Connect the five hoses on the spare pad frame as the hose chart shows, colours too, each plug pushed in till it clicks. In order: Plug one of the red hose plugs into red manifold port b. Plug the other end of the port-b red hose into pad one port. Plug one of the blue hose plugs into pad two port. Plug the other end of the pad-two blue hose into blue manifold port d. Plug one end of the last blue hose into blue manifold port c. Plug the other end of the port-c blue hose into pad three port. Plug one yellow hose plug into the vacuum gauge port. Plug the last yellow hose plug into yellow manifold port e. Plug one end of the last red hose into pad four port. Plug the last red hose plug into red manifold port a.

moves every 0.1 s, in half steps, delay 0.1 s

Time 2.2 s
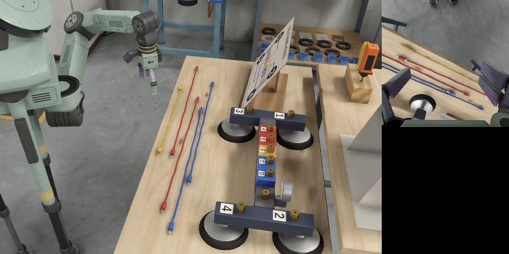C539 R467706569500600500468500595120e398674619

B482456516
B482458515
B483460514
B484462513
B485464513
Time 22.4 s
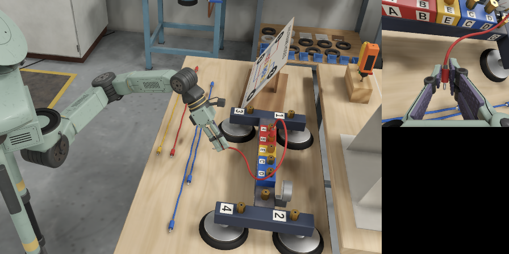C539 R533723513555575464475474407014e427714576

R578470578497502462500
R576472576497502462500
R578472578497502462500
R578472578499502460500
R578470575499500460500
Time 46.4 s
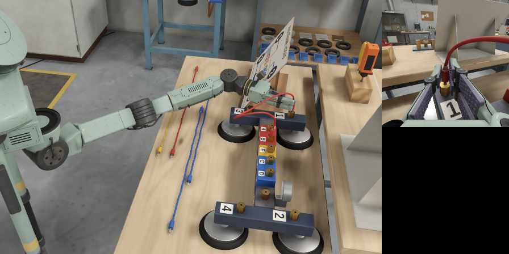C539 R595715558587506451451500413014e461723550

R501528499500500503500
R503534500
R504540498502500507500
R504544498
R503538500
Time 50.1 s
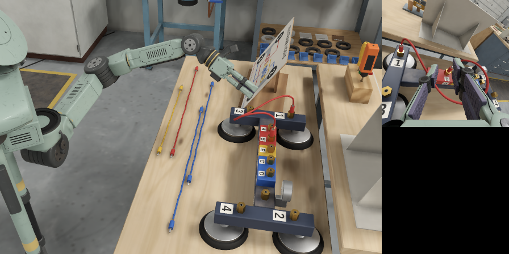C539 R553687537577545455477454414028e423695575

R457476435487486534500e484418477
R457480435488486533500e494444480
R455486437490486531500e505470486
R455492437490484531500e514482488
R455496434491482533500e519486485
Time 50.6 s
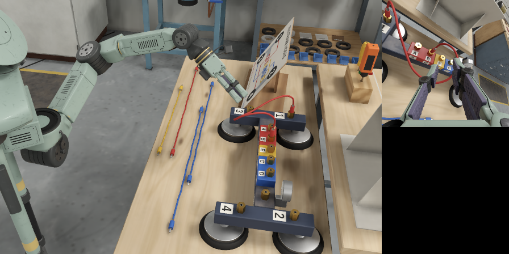C539 R541682520567562459504442419028e420679571

R455502434491482533500e525490485
R458510436493482531500e529496486
R457516438494480530500e531500488
R455520434494478530500e536504485
R455524434494476530500e540506483
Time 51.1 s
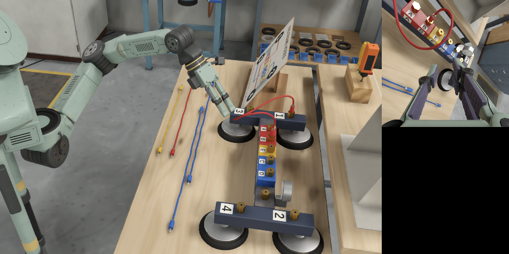C539 R529684503554577466535442426028e426676567

R455528437497476530500e547510481
R455530437497476530500e546504477
R455532434497476530500e546506474
R454538435498476528500e544504473
R454544435500476530500
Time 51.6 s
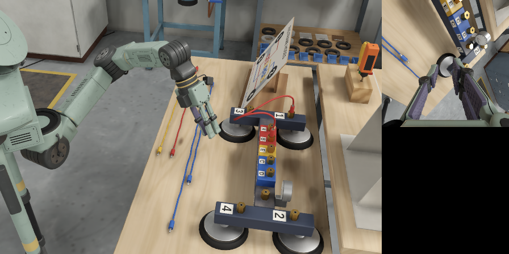C539 R515692484537589474566455440028e439678560

R455550437501474528500e539496470
R454554435502474527500e546506469
R455562437501474525500e540504469
R455566434502472527500e533490465
R455566437504472525500e542504460
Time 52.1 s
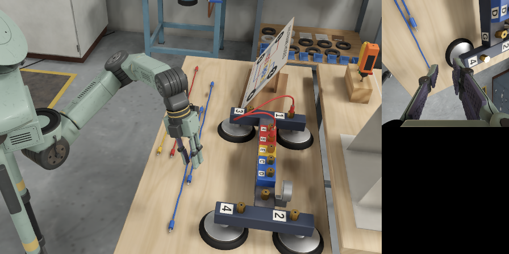C539 R504706469522596482586473456028e447678554

R455568437505472524500e554522457
R454572435507472525500e552518453
R458572439505474524500
R469578454502482518500
R484578477502490510500
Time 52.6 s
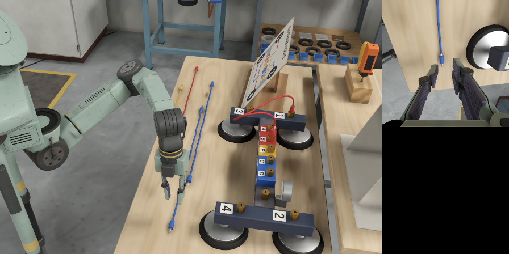C539 R492725452503600491598495478028e459680542

R493550490
R496516496499498501500
R500500500
hold
hold
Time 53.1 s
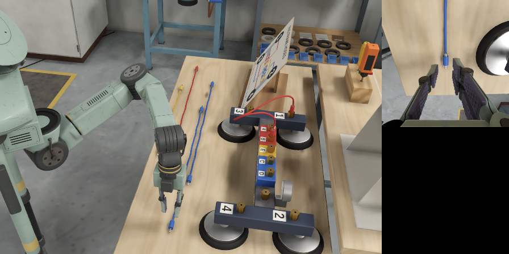C539 R491734450500600491598498482028e462683541

hold
R503532506499498499500
R505562510497496500500
R503568508e503536514
R502552504500498500500e506530508
R500532500
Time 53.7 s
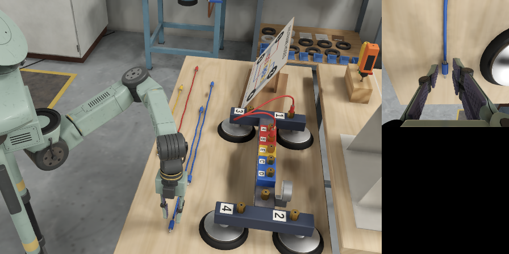C539 R492745452500600490599498484028e462689543

R500518500
R500508500
hold
hold
R500500500500500500472
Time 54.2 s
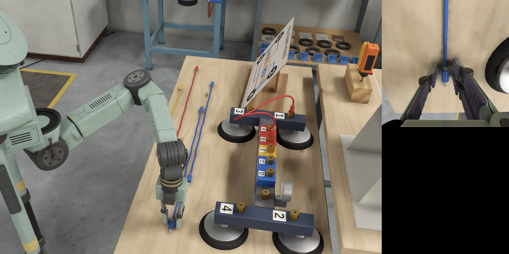C539 R492748452501600490599498484028e463690543

R500500500
hold
hold
hold
hold
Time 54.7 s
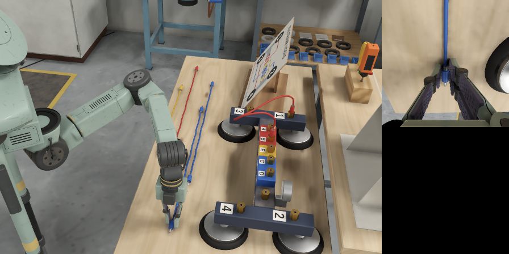C539 R492748452501600490599498484014e463690543

hold
hold
hold
hold
R500466500500502497500
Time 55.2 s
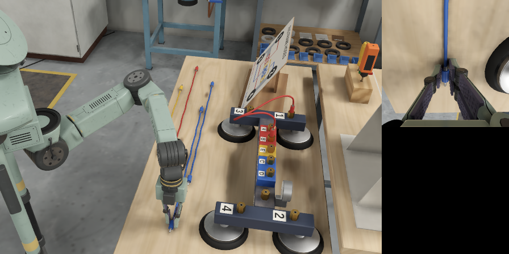C539 R492748452501600490599498484014e463690543

R501432499503504494500
R508426497505510486500
R514436494510518477500
R517446494513520471500
R518448492513522468500e501480484
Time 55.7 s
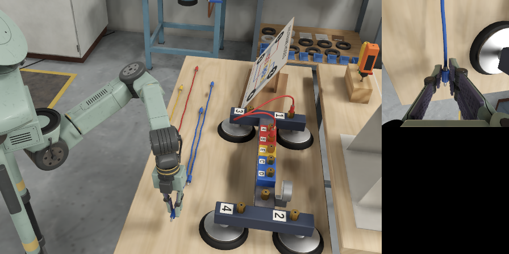C539 R494733451513599494596486474013e461682541

R521452492514522470500e511498483
R527456492516522471500e508490480
R529456492517520472500e505482477
R531458490519520471500e513494477
R534462490519520471500e510492477
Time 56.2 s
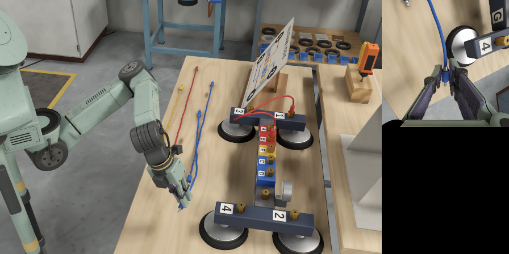C539 R501720448541591503580466451013e462677535

R536466490520518472500e502478477
R539468490520518472500e502480474
R543470489523518472500e515500475
R548472490525516474500e515500473
R550476487525516474500e507490471
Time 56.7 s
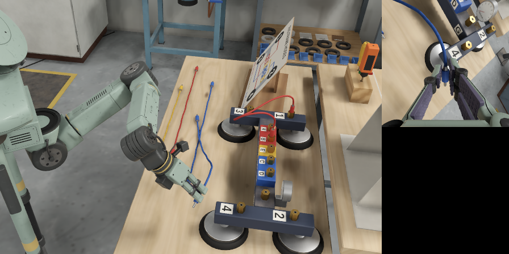C539 R511712446561578510563460434013e464675529

R552478488525514474500e512500473
R555480488527514474500e516506471
R559484487527514474500e516506471
R560484485527512474500e519512471
R563488485527510476500e516510471
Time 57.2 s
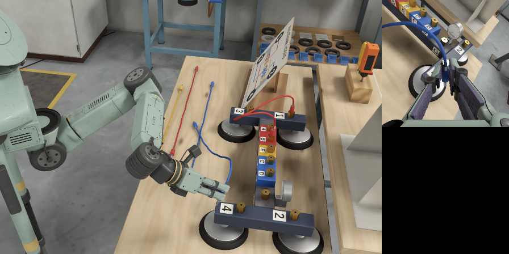C539 R525706442579558518545465418013e468675522

R567490486530510476500e517514470
R569492485532510475500e517518470
R570496483530508476500e514510467
R576498483530508476500
R579498483530506476500
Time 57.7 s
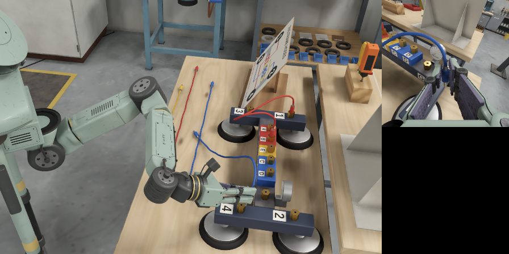C539 R544704438591534525532481407014e472678513

R581502483530506476500
R582504486530506479500
R578514496523504484500
R575524504515504490500
R568530512e509520487
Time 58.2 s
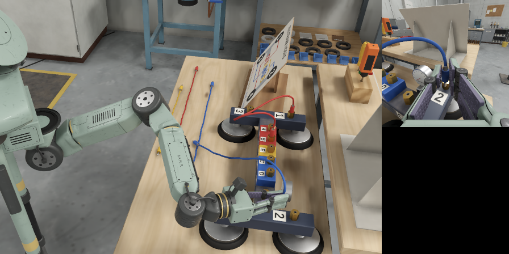C539 R565706435596510527527499404014e475681502

R560530515e505510488
R536520511
R513510507
hold
hold
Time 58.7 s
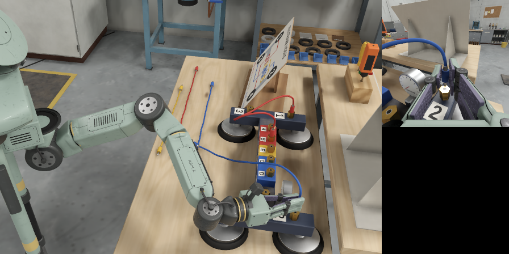C539 R575711437596509526526501403014e477684499

hold
hold
hold
R501506501499498499500
R501514501497498497500
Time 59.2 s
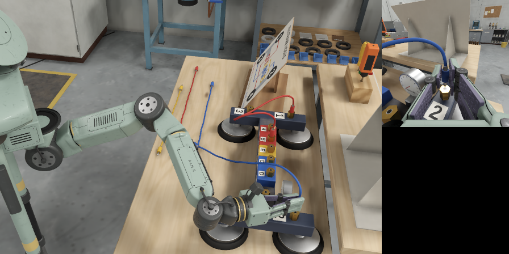C539 R575711437596509526526500404014e477684500

R501518501
R500516500
R499514499
R500516500
hold
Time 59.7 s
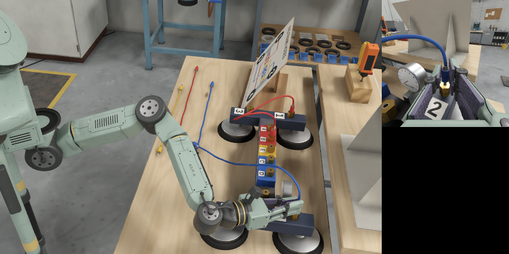C539 R575714437596508527527499404014e477686499

hold
hold
R501518501
R503526500
R503528500
R503530500499500504500
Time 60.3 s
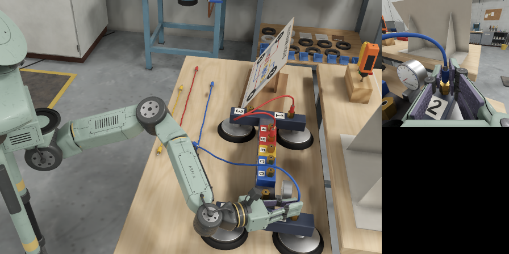C539 R575716437596507527527498404013e478688499

R504538501
R504542501
hold
R503534500
R503534500499500510500
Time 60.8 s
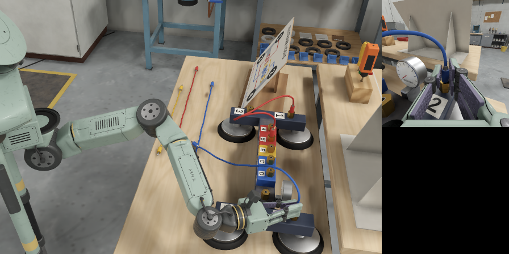C539 R575717437596505527527498404013e478689499

hold
hold
R503516500
R501500501499500507500
R500496500
R500496500
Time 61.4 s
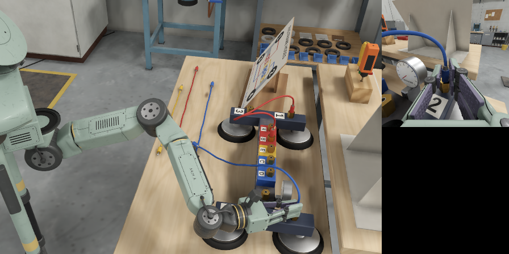C539 R575717437596507527527498404013e478689499

hold
hold
R500496500500500500515
hold
hold
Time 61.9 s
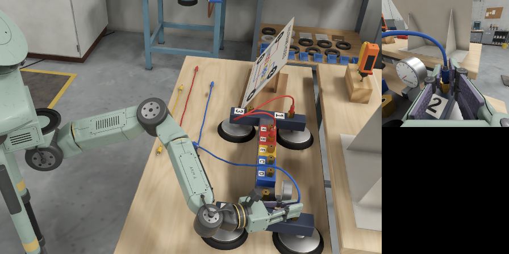C539 R575717437596508527527498404018e478688499

hold
hold
hold
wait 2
R456494486e494482500
R411486475e489468506
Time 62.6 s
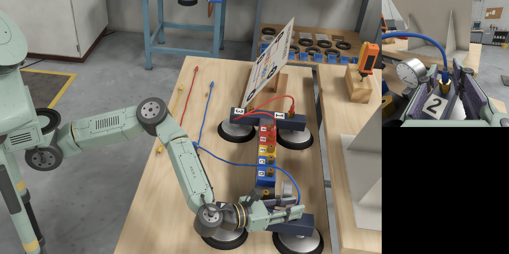C539 R574717437596509527527498404029e478688499

R390478477503502503500e485460513
R394476497503502508500e481458523
R411472532506504520500e471452555
R424464561511506529500e468472593
R431460578513508534500e467498614
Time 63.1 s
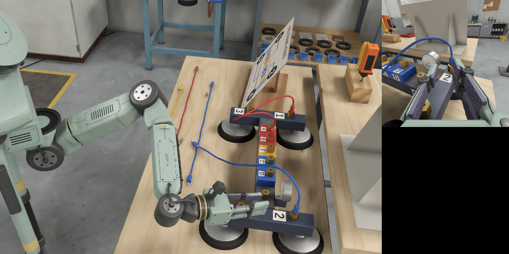C539 R548710438596517524523504403029e473678506

R435462582511508535500e467516612
R438462584511508535500e460514605
R438464587513510536500e448500597
R441470584513512536500e442494588
R445476583511514535500
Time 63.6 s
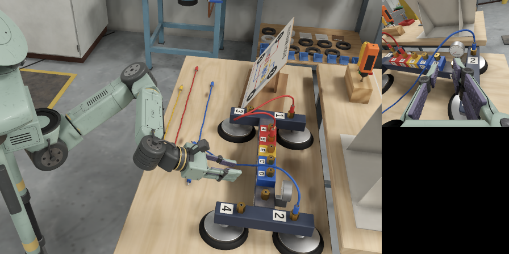C539 R531700460588544518510521403029e463678535

R452482581511514535500
R455488581511516535500
R455490584508516535500
R458494581508516535500
R463498581508518535500
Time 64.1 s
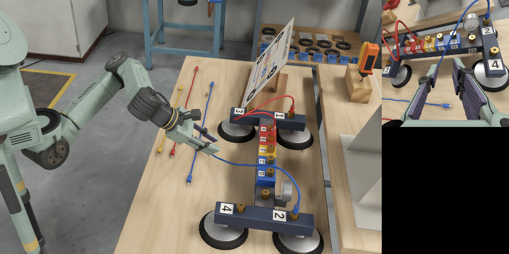C539 R519696481573567512488529405029e447680555

R469504578507520534500e449514543
R470510579505522532500e453518538
R474516577505522532500e464526532
R481522576503522532500e467522527
R487528575503524532500e460504523
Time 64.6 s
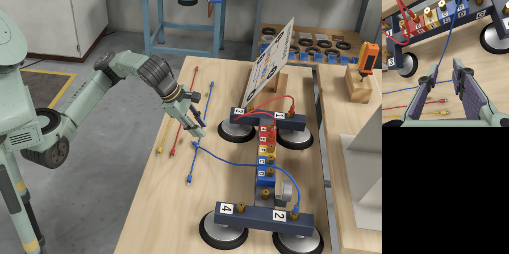C539 R511699502551586504461527412029e435685566

R489530574501524531500e470506518
R493534572500524530500e475508515
R498544575498524531500e479504511
R501548572498524531500e489506506
R504552572497526530500e497506503
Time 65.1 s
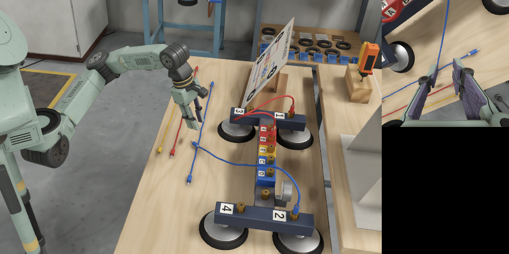C539 R510708521525597495436513424029e427687571

R510558572495526528500e501496499
R514560570494526527500e514498494
R515564566495524526500e519500491
R511574543496518519500e518512495
R506578522498512511500
